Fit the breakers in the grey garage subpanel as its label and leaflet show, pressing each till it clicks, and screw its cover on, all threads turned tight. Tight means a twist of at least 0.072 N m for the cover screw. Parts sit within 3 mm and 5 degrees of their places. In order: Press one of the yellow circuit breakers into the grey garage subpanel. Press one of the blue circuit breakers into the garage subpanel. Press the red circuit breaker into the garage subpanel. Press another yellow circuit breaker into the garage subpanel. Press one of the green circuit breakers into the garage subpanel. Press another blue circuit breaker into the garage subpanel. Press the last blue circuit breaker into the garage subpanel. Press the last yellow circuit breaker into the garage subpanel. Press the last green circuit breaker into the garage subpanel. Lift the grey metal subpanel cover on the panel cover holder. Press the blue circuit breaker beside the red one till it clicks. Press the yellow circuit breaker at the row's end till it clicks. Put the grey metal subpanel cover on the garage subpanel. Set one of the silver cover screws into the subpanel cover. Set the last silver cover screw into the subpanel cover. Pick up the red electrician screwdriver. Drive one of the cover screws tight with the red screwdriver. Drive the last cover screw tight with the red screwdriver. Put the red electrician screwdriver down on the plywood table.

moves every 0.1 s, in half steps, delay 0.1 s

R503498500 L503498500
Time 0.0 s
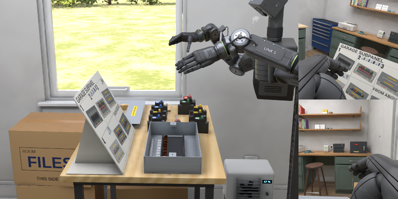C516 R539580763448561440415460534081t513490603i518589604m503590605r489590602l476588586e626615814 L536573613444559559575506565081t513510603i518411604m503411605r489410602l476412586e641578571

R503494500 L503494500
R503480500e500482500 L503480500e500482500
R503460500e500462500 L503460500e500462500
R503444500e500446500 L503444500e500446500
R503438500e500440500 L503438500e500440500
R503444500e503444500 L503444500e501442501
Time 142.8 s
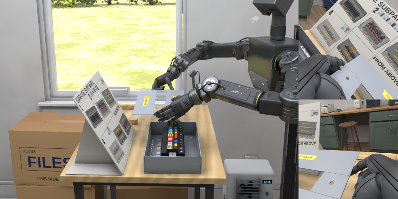C516 R514625715496567426400501506053t514494603i513582606m505536562r491534556l482532550e583591811 L516618635442536573564465569081t513511603i520399598m501409606r489404600l467406581e616604576

R483502617 L485502621m500503499
R482502618 L485500621m506503499e419544562
R482500618 L485500621m508506500e417540571
R482500618i501499500 L485498621m508509501e419534575
R483500617 L485500621m508512502e422532580
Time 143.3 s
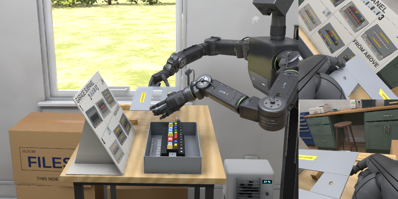C516 R511626735497567426400502506053t514494603i514582606m505536562r491534556l482532550e592588817 L513619656442533574566466567081t513511603i519400599m500407603r488403600l467406581e604611585

R479502616 L480502617m507511503e425530586
R473506610 L473506613m507509503e428526588
R461512597i502499501 L460510601499498499500i498502501m506507504e429518593
R447516579 L446514586496494496500i497504502m504508504e431508597
R436522556i502498501 L432520566491488492500i495505503m502508503e437498594
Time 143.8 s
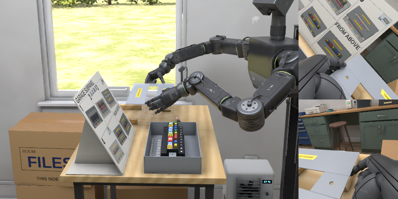C516 R505629759497567426400502506053t514493602i513581606m505536562r491534556l482532550e598588820 L507621679442534574565466567081t513511603i520402600m506409606r489404600l467406581e588617605

R428526535 L424524548490486491500i494505502m500510502e442490591
R422530518 L418528534488484489500i494501500m498509500e448484588
R420530508i502499500 L415528523488484489500i495495497m499506500e452482586
R421532504 L415528520488484489500i498493496m501503499e453478590
R424530501i502500500 L417528517487482488500i501494497m505503499e458474594
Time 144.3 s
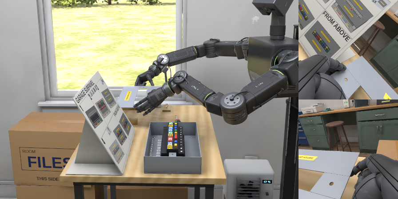C516 R490635766497567426400502506053t514493602i513579606m505536562r491534556l482532550e586593813 L490628687438543565556466576081t513511603i515404601m500409605r489404600l467406581e578614621

R435532500 L428530511488484489500i505494497m508505499e466476585
R447530495 L445530504i507494497m508508500e476484568
R461534489 L460532496i507495496m508510501e487494547
R469536483 L471534490i504497497m507509502e495500533
R476538481i503499500 L477536487i498501500m505508503
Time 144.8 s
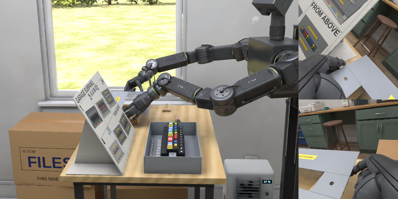C516 R479642766497567426400502506052t513493602i513580606m505536562r491534556l482532550e577598805 L478635688437551558548467581081t513511603i522398598m505411604r489404600l467405580e574612631

R481538480 L482536487i496501501m502507504
R489528482i502499501 L490528491i496501500m499506504
R495516487i502499501 Li496499499m496504503
Ri502498501 Li498500500m495505501l499500500
L503496503m496506500l498500500
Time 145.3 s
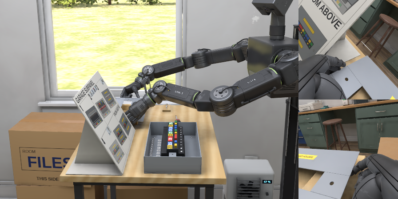C516 R475649764497567426400502506053t513493602i513581606m505536562r491534556l482532550e573602799 L474642685436551558547467582081t513511603i519400599m503409607r489404600l467405581e574613634

Li501501501m500503499
Lm505502498l498500500
Lm508502498
Ri502499500 Lm508503499
Lm508506500
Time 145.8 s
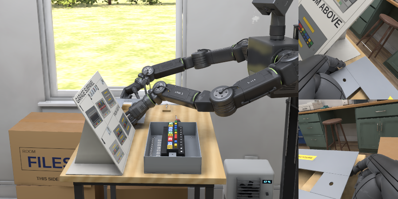C516 R475650763496567426400502506052t513493602i514579606m505536562r491534556l482532550e573603798 L474643685436551558548467582081t513511603i519400599m501409604r489404600l464404580e574613634

Ri501500500 Lm508507501
Li499499499m508508503
Li498498498m507508504
Li497496497m504507504
Li498494496m501507503
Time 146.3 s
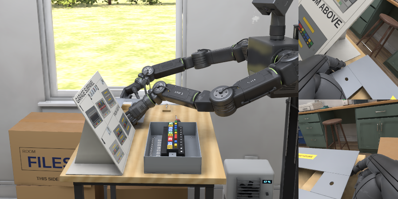C516 R475649764496567426400502506053t512493602i513580606m505536562r491534556l482532550e573603798 L474643685436551557547467582081t513511603i519400599m507410606r489404600l464405580e574613634

Lm497507501
Ri501498501 Li501499499m495507500
Li502502501m495504499
Lm497502498
Ri502499500 Li501500500m502502498
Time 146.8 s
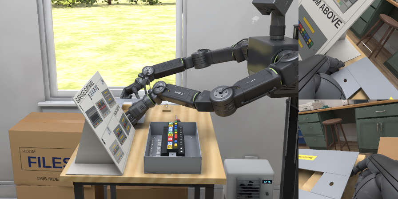C516 R475650763497567426400502506053t513493602i513580606m505536562r491534556l482532550e573603798 L474642685436551557547467582081t513511603i518401600m499409605r488404600l464405580e574613634

Lm507503499
Ri502500500 Lm508504500
Ri502501500 Lm508505502
Li500495497m508507503
Li498494496m508507504
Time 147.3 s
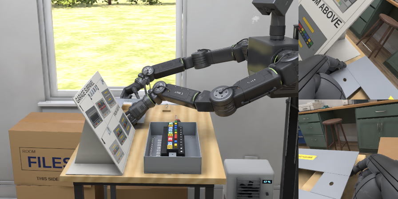C516 R475650763497567426400502506053t513493602i513580606m505536562r491534556l482532550e573603798 L474643685436551558548467582081t513511603i520402600m502409604r489404600l464404579e574613634

Li497494496m508508504
Li497494496m505508503
Li500498498m502509501
Li501500500m499507500
Li501502501m496504499
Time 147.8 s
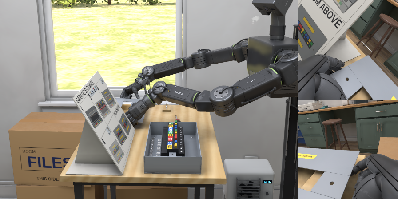C516 R475650764496567426400502506053t512493602i513581606m505536562r491534556l482532550e573603798 L474643685436551557547467582081t513511603i518399598m506410607r489404600l464405580e574613634

Lm495502498
Lm496502498
Li501495497m500504499
Li501496497m505505500
Ri502499500 Li501498499m508506502
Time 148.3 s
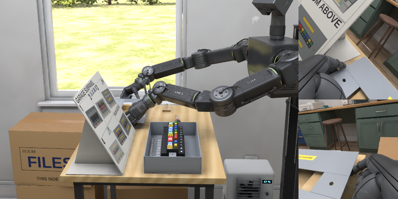C516 R475650763497567426400502506053t513493602i513580606m505536562r491534556l482532550e572603798 L474642685436551558548467582081t513511603i519401600m499410604r488404600l464404579e574613634

Ri501499500 Lm508507503
Lm508506504
Li499497498m508507504
Li498495496
Ri501499501 Li497494496m504509502
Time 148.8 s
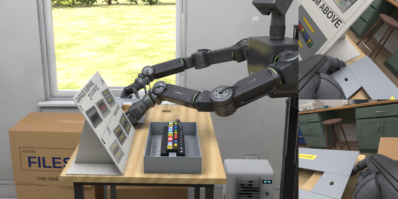C516 R475649764496567426400502506052t512493602i513580606m505536562r491534556l482532550e573603798 L474643685436551557547467582081t513511603i519400599m506409607r489404600l464405580e574613634

Li499498498m501508500
Ri502498501 Li501500500m498504499
Li501502501m496501498
Lm496501498
Ri502499500 Lm498502498
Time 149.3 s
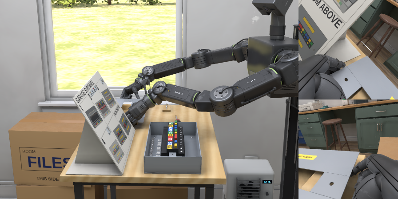C516 R475650763496567426400502506052t513493602i513579606m505536562r491534556l482532550e573603798 L474642685436551557547467582081t513511603i518401600m501409605r489404600l464404580e574613634

Ri502500500 Li501495497m502505499
Li501497498m505506501l509502502
Ri502501500 Lm508507503l510504504
Li500499499m508506504l509503503
Li499494497m508507504l505502502
